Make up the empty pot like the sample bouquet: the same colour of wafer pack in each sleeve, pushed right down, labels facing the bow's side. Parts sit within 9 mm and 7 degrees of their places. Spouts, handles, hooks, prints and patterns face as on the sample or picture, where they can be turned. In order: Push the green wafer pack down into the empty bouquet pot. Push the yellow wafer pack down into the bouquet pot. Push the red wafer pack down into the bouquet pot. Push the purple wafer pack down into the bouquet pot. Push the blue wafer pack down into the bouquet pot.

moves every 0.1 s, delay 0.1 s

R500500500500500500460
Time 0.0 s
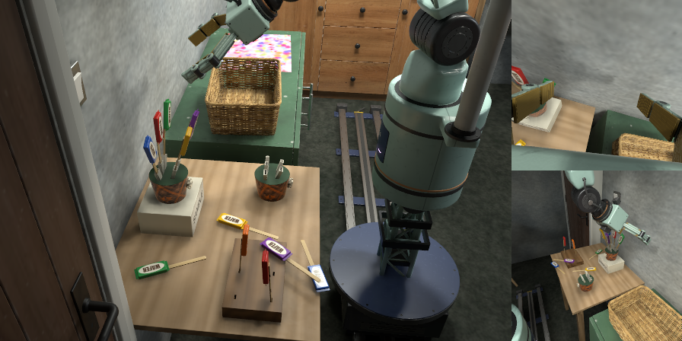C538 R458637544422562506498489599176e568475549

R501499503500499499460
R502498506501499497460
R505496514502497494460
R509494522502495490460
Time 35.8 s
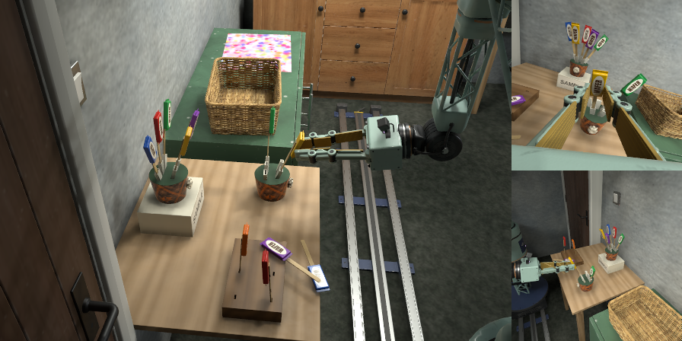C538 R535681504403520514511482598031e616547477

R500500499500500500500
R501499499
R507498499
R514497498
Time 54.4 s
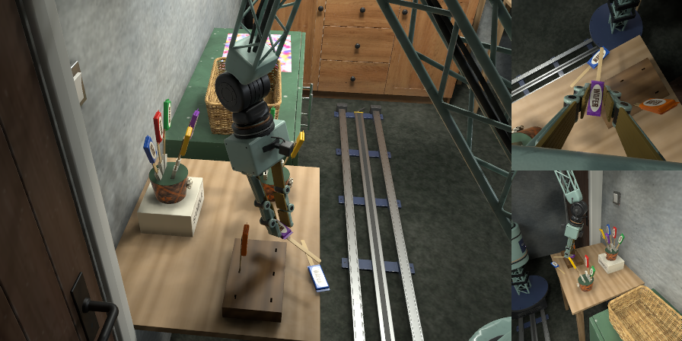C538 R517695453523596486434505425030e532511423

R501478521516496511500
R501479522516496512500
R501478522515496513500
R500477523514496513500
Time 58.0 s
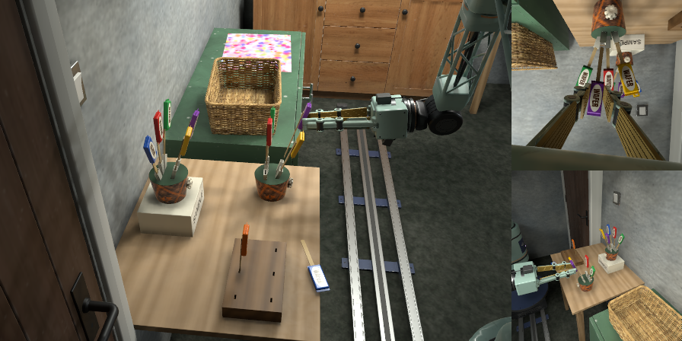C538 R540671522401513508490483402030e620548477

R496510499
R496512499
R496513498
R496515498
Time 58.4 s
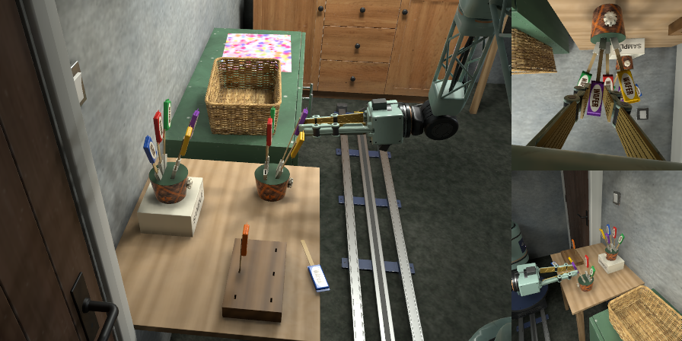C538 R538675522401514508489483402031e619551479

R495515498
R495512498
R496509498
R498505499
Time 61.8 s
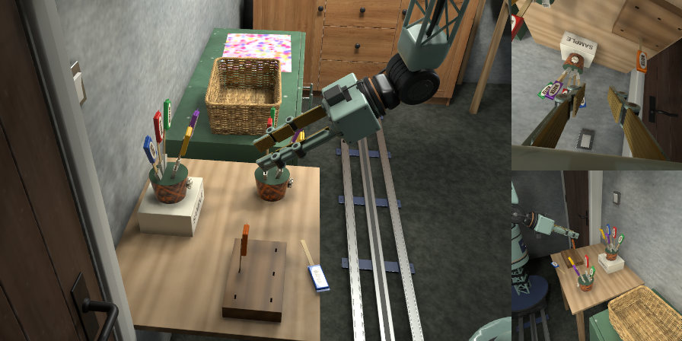C538 R507654461416554496511510401054e586495431

R460500458504494491500
R461500458505494492500
R462500459505495492500
R464501462505495493500
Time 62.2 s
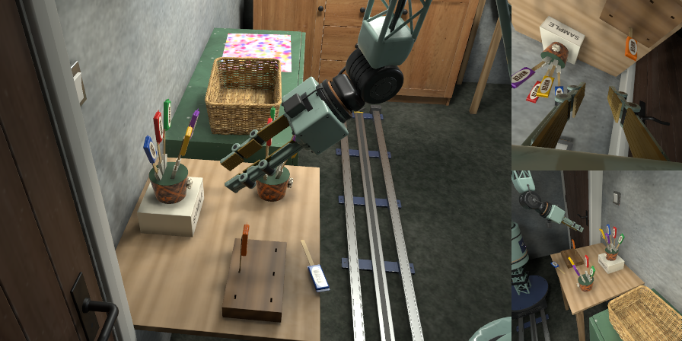C538 R491654443424565494521515403054e571488414

R465501462504495493500
R469501466504496494500
R477500475503497496500
R487500485502498498500
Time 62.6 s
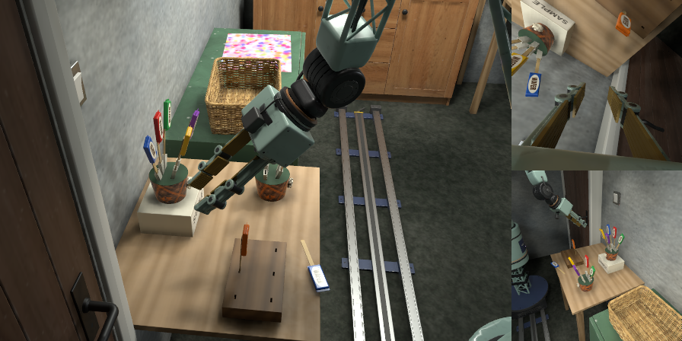C538 R476655428432573494528519406054e559483399

R495500495
hold
hold
hold
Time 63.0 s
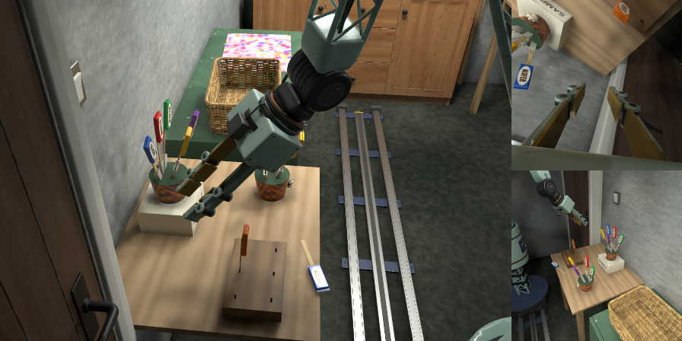C538 R473655424433574494530520407054e557482395

B500499501
B500497503
B501494506
B503491509
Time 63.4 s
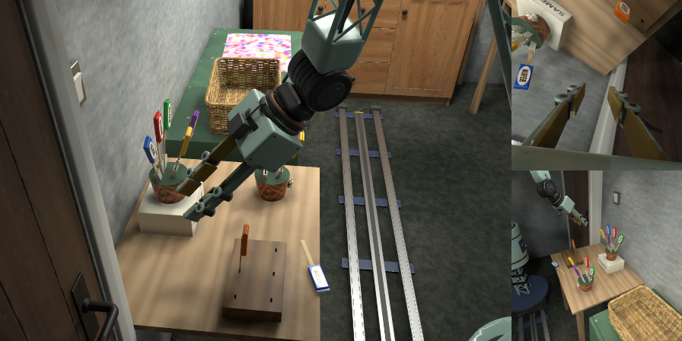C538 R473655424433574494531520407054e557482396

B504487513
B504483517
B504479520
B505475524
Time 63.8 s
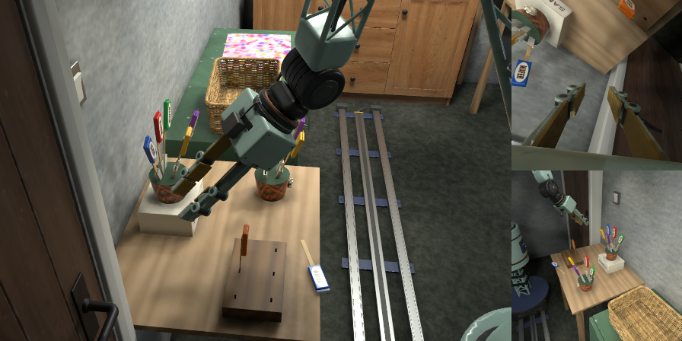C538 R470655424433574492534520408054e555482399

B506471527
B506468530
B505464533
B505460537
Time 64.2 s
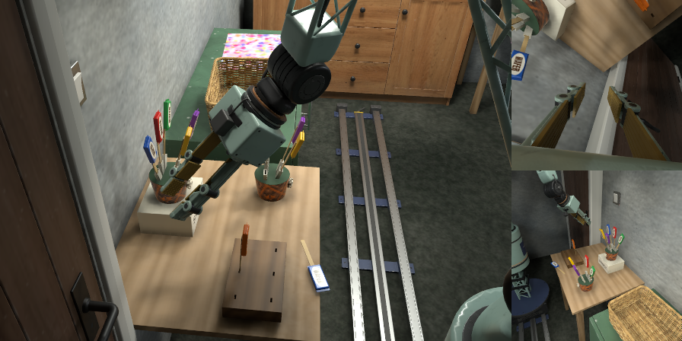C538 R465655424434574487541520411054e552482405

B505455540
B504451542
B502447544
B501444547
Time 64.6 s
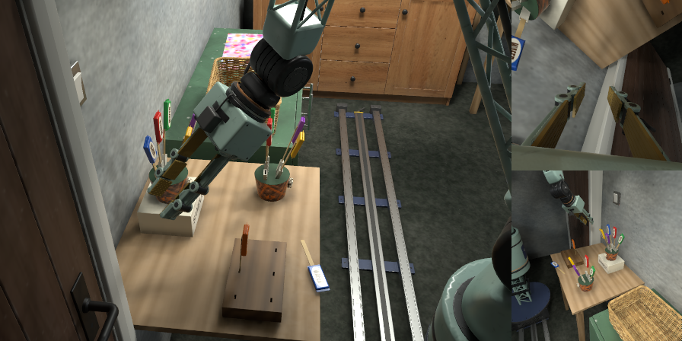C538 R459655425436574479550520416054e548482416

B499440550
B497437551
B494434553
B492431555
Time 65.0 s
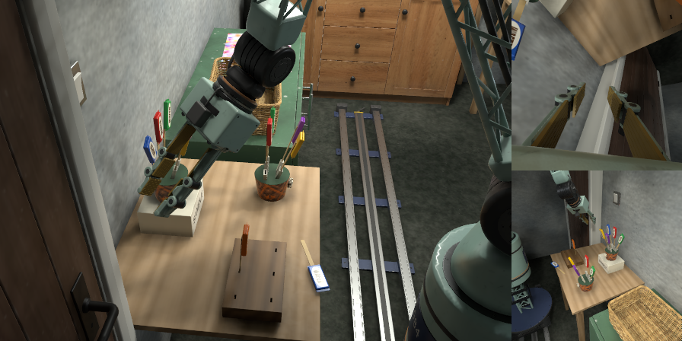C538 R455655426440574471562520424054e544482430

B489429556
B485427557
B481426558
B478426559
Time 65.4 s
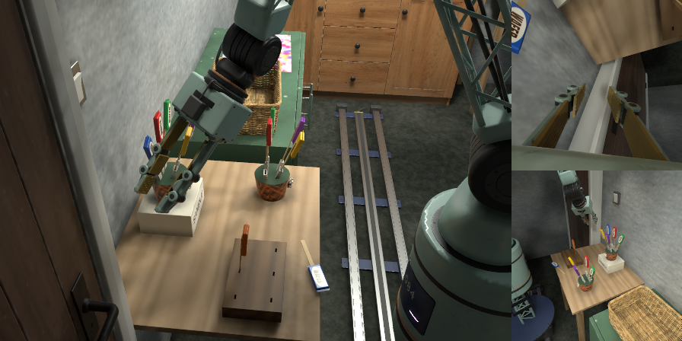C538 R454655429445574462573520435054e541482446

B475426560
B472426560
B468427560
B465429560
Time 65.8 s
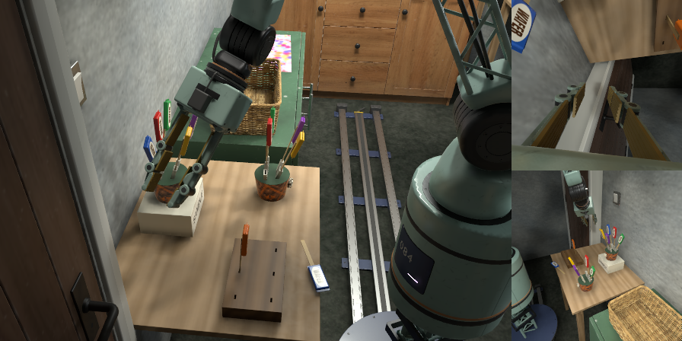C538 R458655432453574453583520448054e541482464

B463431560
B460434559
B458437558
B457440557
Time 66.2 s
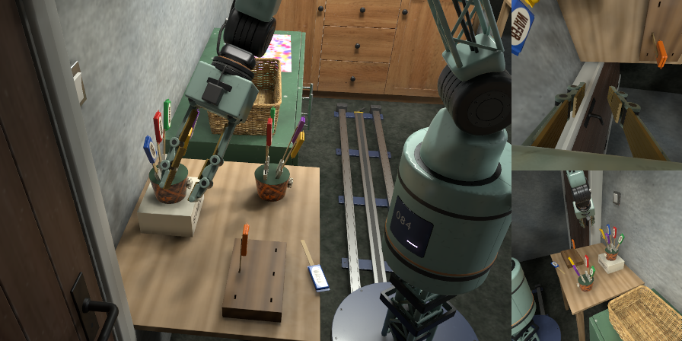C538 R467655436462574445591520463054e544482481

B456444556
B455448554
B455452553
B455456551
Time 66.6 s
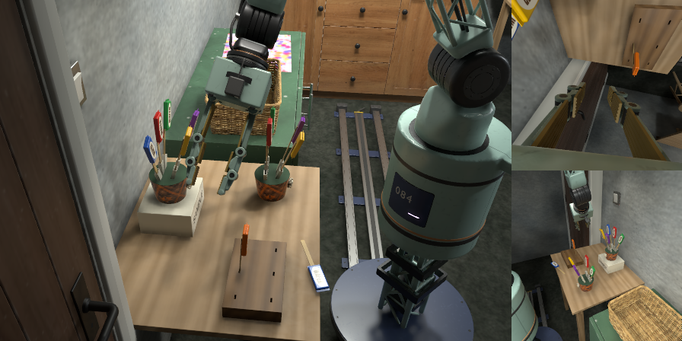C538 R481655440471574440596520478054e548482497

B456460549
B457463547
B459467545
B461471542
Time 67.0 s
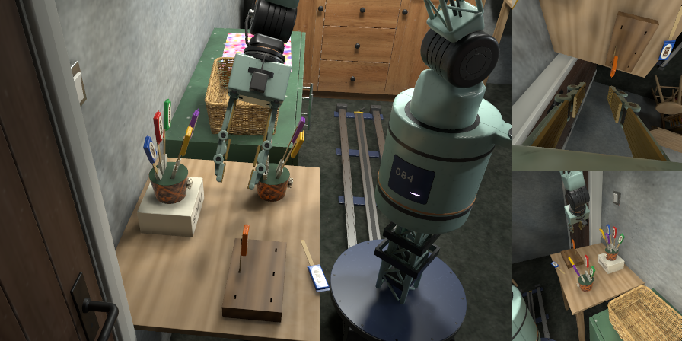C538 R495655444480574436598520492054e554482510

B464475539
B466478536
B469481533
B472484530
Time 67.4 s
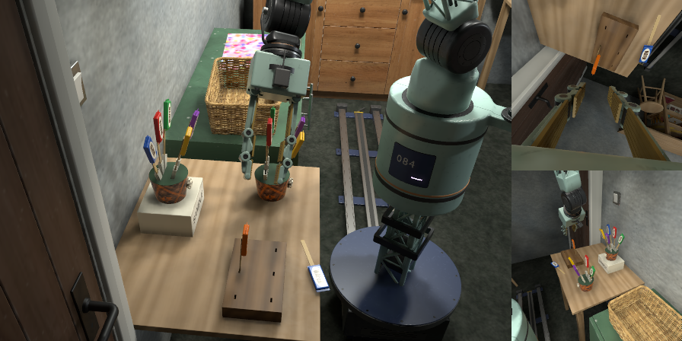C538 R509655447487574434598520503054e560482520

B475487527
B478489524
B481490520
B484492516
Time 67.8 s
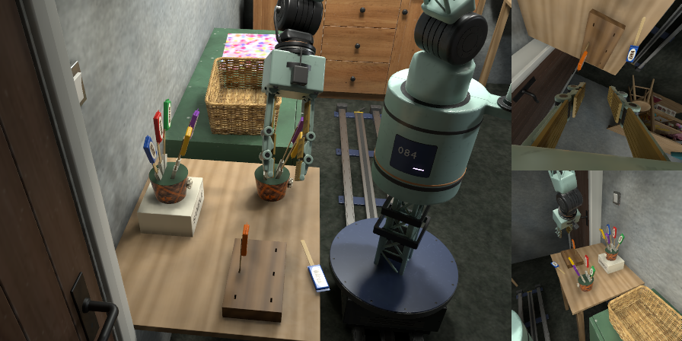C538 R520655449492574433597520511054e564482526

B487495513
B491496509
B495497506
hold
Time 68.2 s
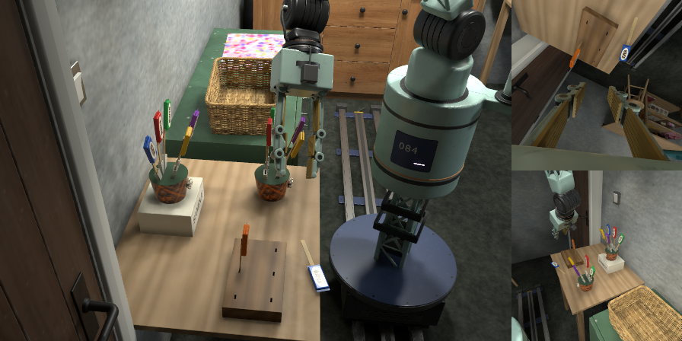C538 R525655451495574433597520515054e567482529

hold
hold
hold
hold
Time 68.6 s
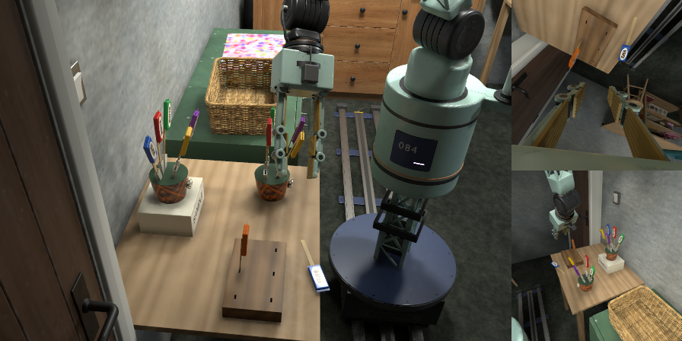C538 R525655451496574433597520515054e567482530

R500500500
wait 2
R500501500
R501504498502501501500
R503508495505501502500
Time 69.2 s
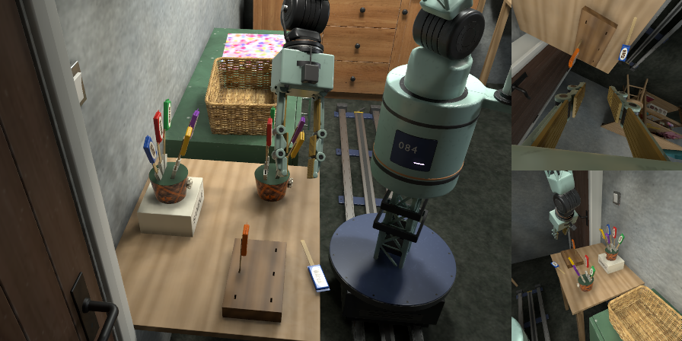C538 R526655451496574433597520516054e567483530

R506516491510502504500
R507522489514504506500
R509526486518504507500
R510527486520504507500
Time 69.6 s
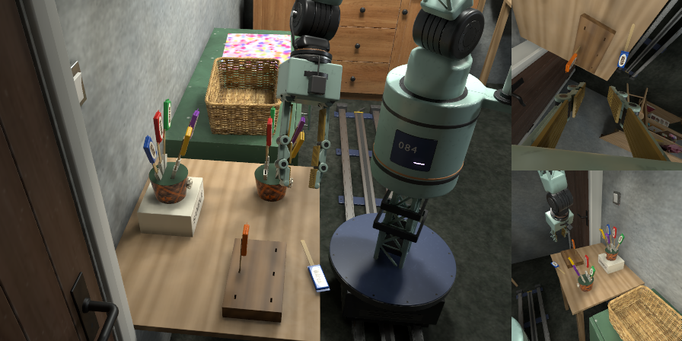C538 R527661448490581442596523515054e571483523

R509526485521504506500
R509526486521503505500
R508524486520502505500
R507523486520502505500
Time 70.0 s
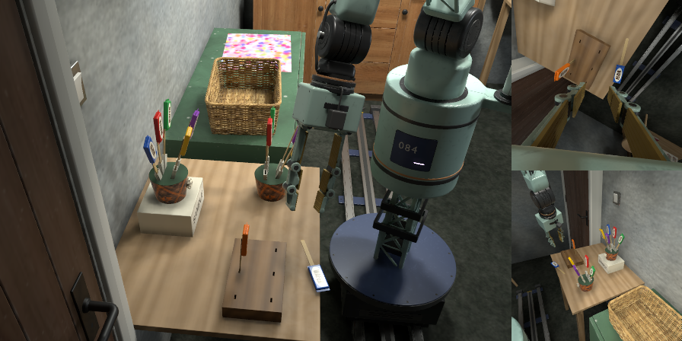C538 R531672442481593467595525518054e579486506

R506522486519503505500
R506521486519503504500
R506521485519503504500
R508520484519503503500
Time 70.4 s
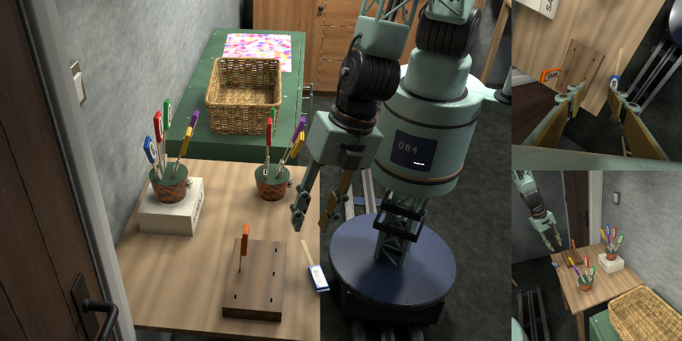C538 R534682437475597494594525522054e583495487

R508519484519503502500
R507519485519503500500
R507519485519503500500
R507518485519503500500
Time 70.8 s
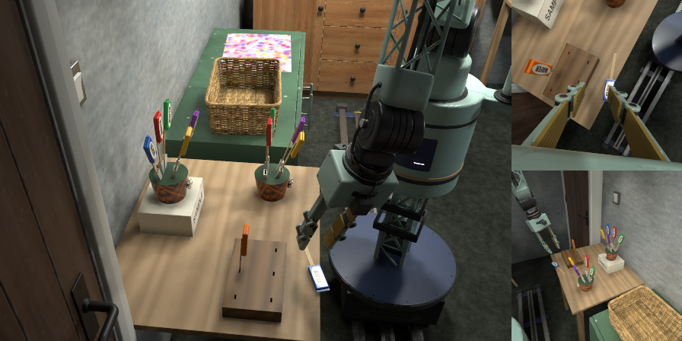C538 R537690430474594521595520524054e586509467

R507518485519503499500
R506518485518503498500
R506519485518503498500
R506518487519503499500
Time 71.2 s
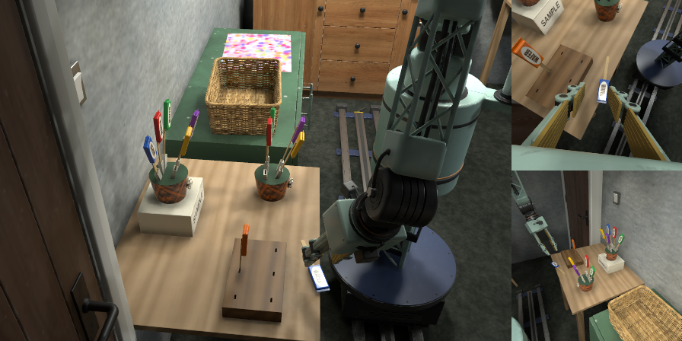C538 R541697424478585547596512524054e585529448

R505520488519503499500
R505521491518502499500
R502522500514502499500
R499522508510501499500
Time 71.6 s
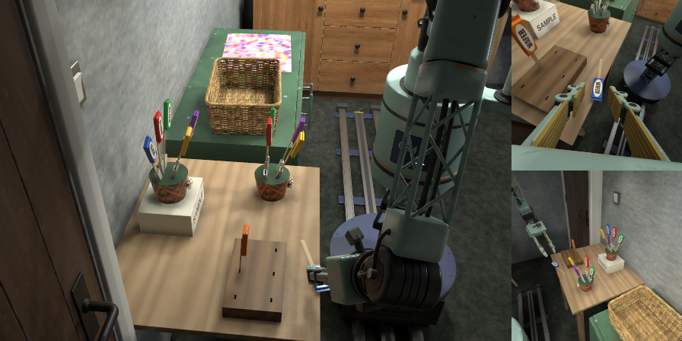C538 R544704419483571569598503522054e585554432

R496518514
R497513512
R498506508
hold
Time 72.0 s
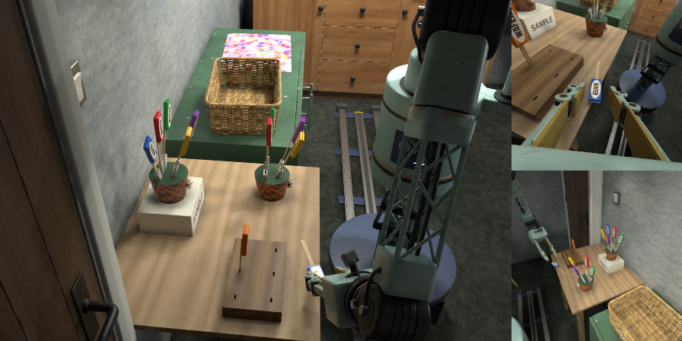C538 R543712423485564575598499521054e582565428

hold
hold
R498504506
R497508511
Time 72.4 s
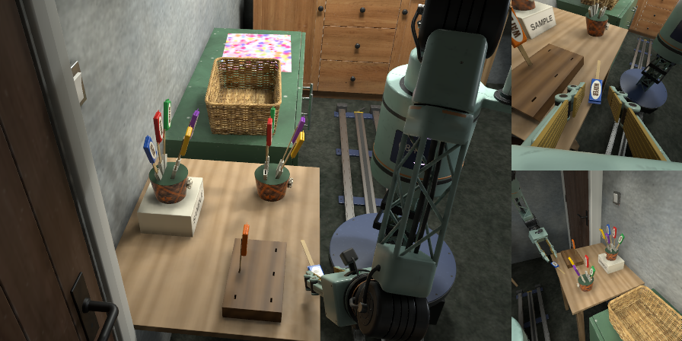C538 R543712423484564575598500521054e582565428

R496512516
R496514517
R497513515500500501500
R498510511
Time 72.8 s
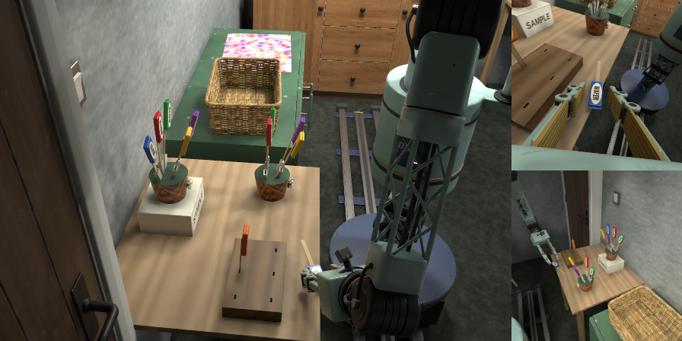C538 R541717429484564575598500521054e580565429

R499504505500500500500
hold
R500500500
R500500500500500500476
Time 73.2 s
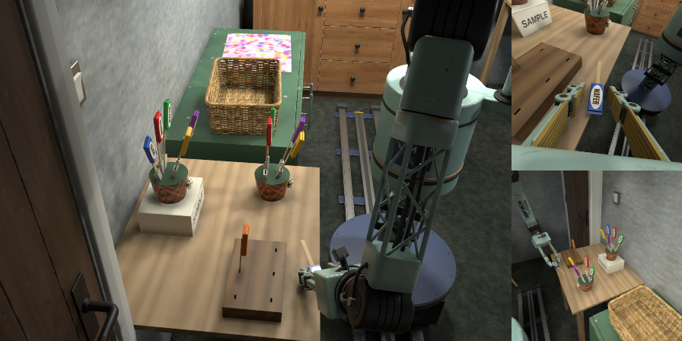C538 R541719432484564575598500521054e579566429

R500500500
hold
hold
hold
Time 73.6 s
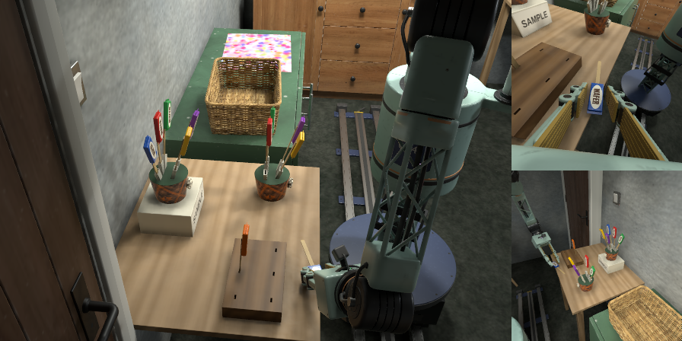C538 R541719432484564575598500521036e579566429

hold
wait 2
R500493500
R500485500
R499474503498502502500
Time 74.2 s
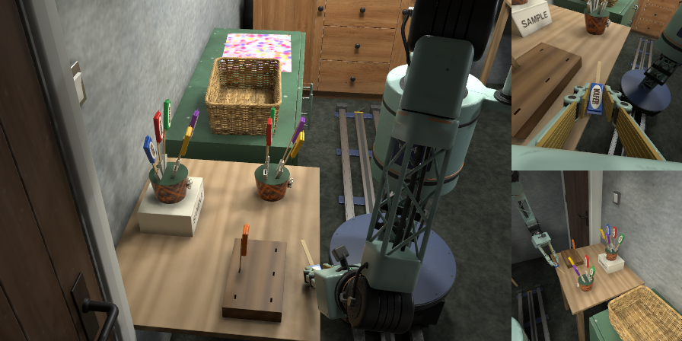C538 R541718432484564575598500521030e579566429

R497469506496504505500
R494470511494507509500
R493474515492510512500
R491478518491511513500
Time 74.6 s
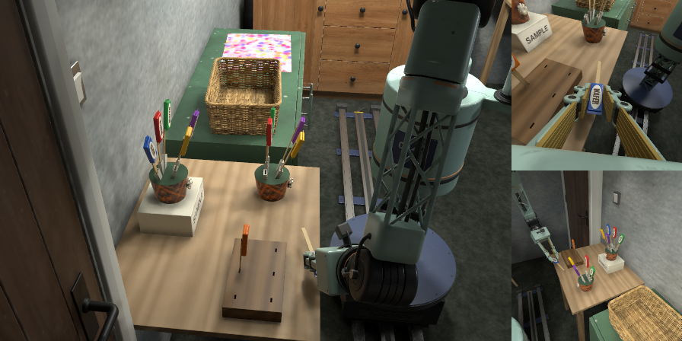C538 R540707435483567572598508516030e580553435

R491478518491511514500
R491480517491511514500
R492481518491511514500
R491481519491511514500
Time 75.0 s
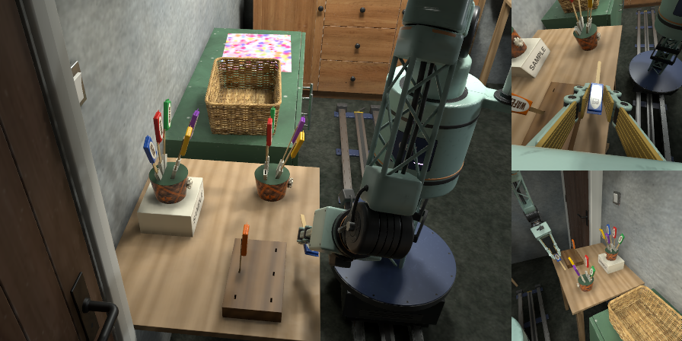C538 R536698442480573565596529497030e579537445

R491481518491512514500
R491481518491512514500
R491482518491511513500
R492482519491511513500
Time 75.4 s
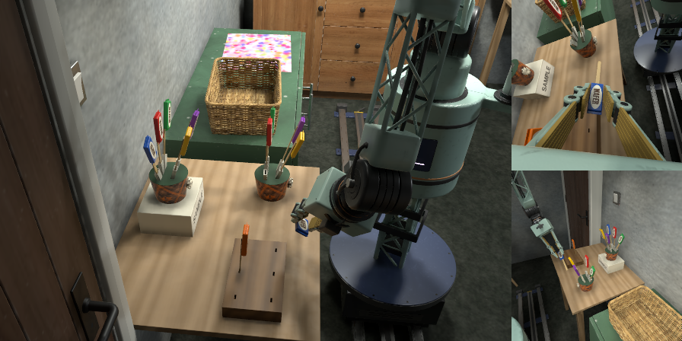C538 R532691450475577558586546477030e580524455

R491481519491511514500
R491481519491511514500
R491482518491511514500
R491482518491511514500
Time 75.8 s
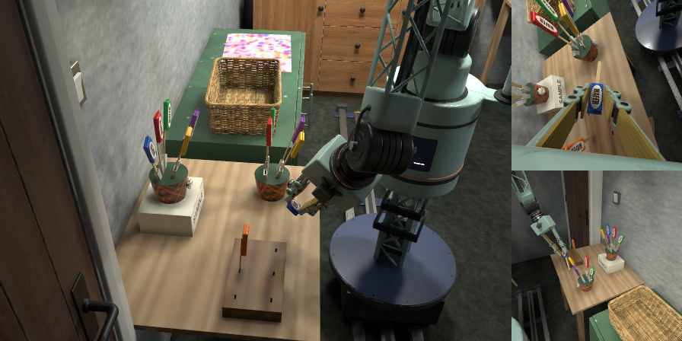C538 R529683458468580552571556457030e581513465

R491482519491511514500
R491482519491511514500
R491482519490511514500
R491482519490511514500
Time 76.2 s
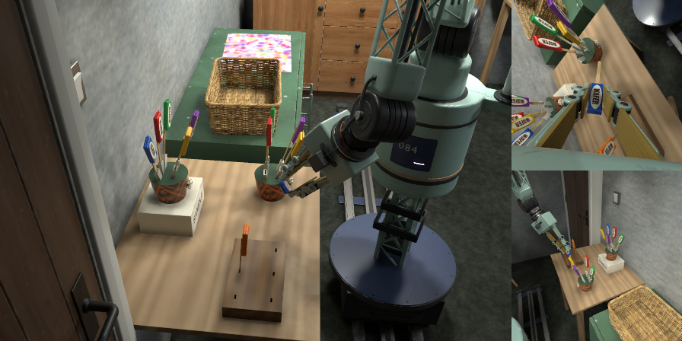C538 R525676465460579546550561438030e584503474

R491482520491511513500
R491483519491512513500
R491483520491512514500
R491483520490511514500
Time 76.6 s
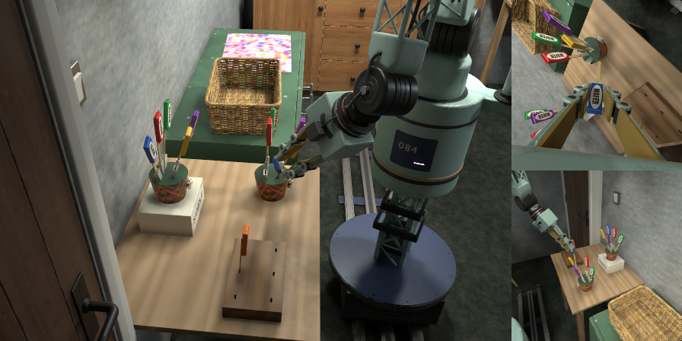C538 R521669473452578541528557423030e586496483

R491485520490511514500
R492487521491511514500
R493490520492511513500
R494498518493509510500
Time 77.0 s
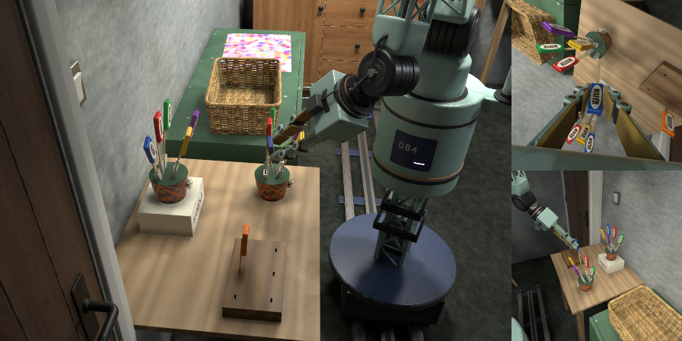C538 R517662482444574538504548412030e588491490

R496506516495506507500
R498513513498503504500
R500514508
R501510505
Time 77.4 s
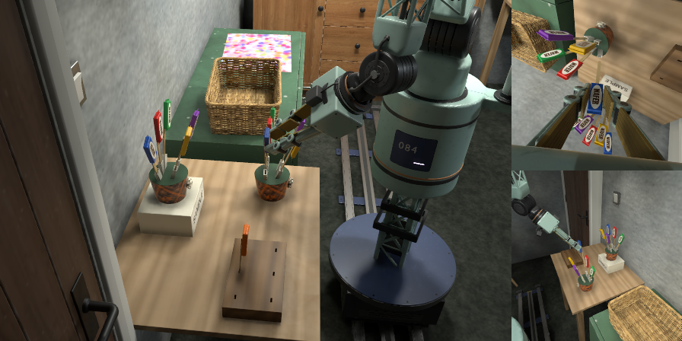C538 R515664489440571537491540409030e586492490

hold
hold
hold
R499503501
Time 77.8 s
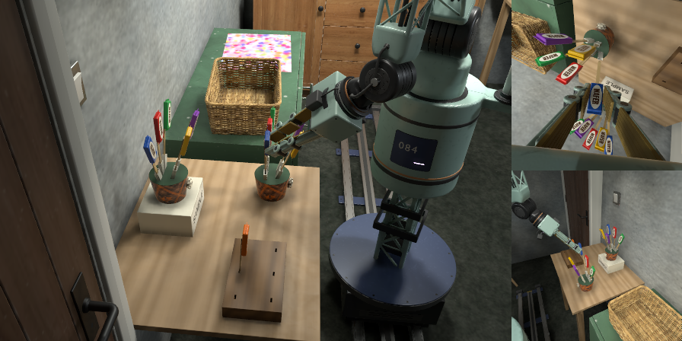C538 R516666490439570537491540409030e585494487

R499507502
R499510503
R501510504
R501511505
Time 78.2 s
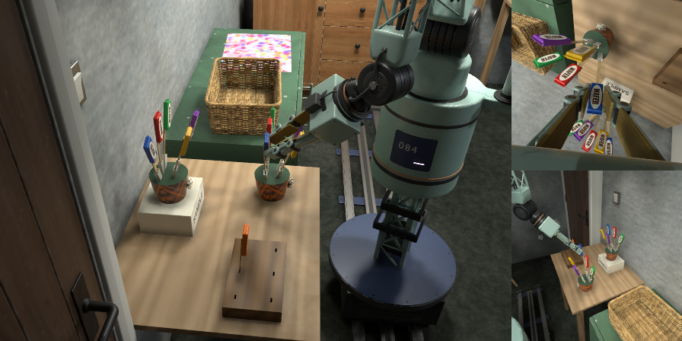C538 R515669491440570538491541409030e583495486

R501513506
R501514506
R501514506
R500512505
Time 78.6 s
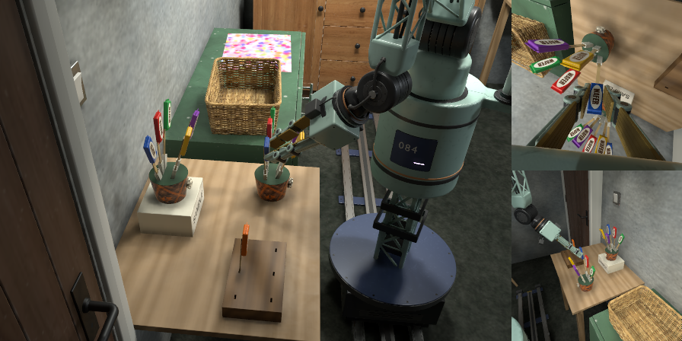C538 R516673493439570537491540409030e581499483

R500509504
R500505502500500499500
hold
hold
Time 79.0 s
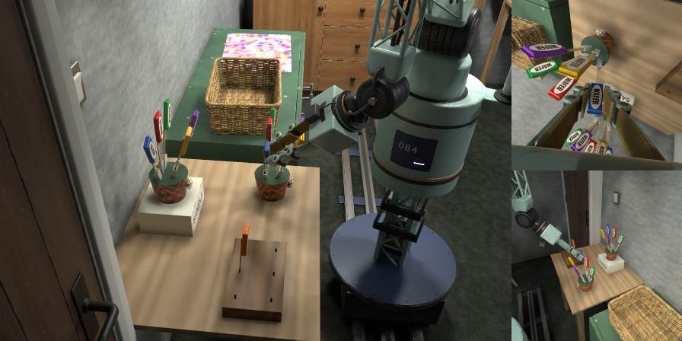C538 R516677494439570537491541409031e578501480

R500501501500500500517
hold
hold
hold
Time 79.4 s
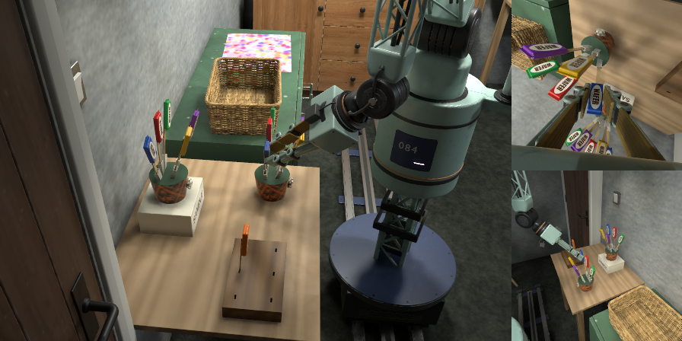C538 R516677494439570537491541409036e578501480

hold
hold
R501499499
R502495498
R505490497
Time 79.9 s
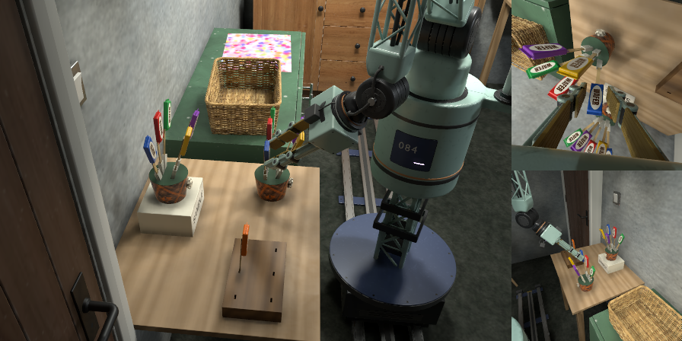C538 R516677494439570537491541409048e578501480

R513484492
R519478488
R515469490
R506462496
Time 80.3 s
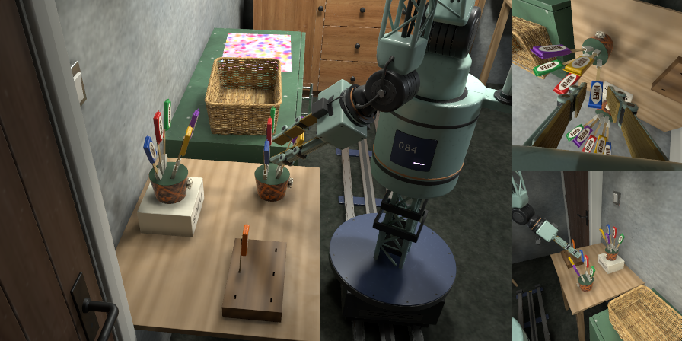C538 R521671491439570537491540409048e585496483

R501458500
R501457500
R501459500
R501463501
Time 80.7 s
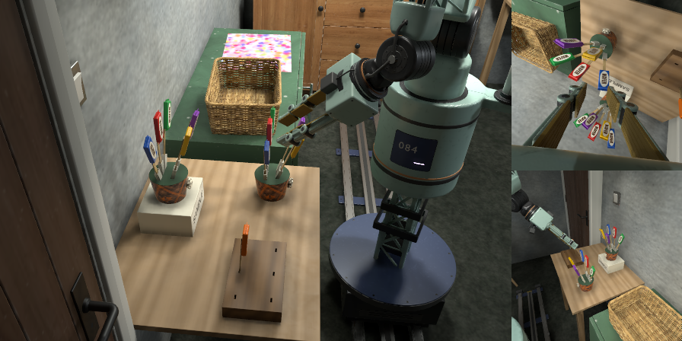C538 R523654490439571537492540409048e595485497

R501471500
R500481499
R500491499
hold
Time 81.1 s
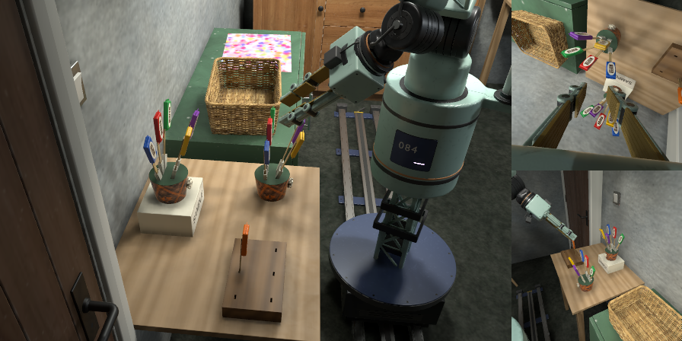C538 R523642490440571537492540409048e601478508

hold
hold
hold
hold
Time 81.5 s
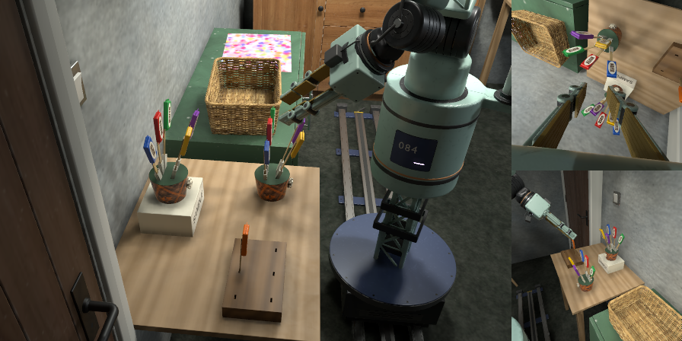C538 R523641490439570537491541409048e601478508

hold
hold
hold
hold
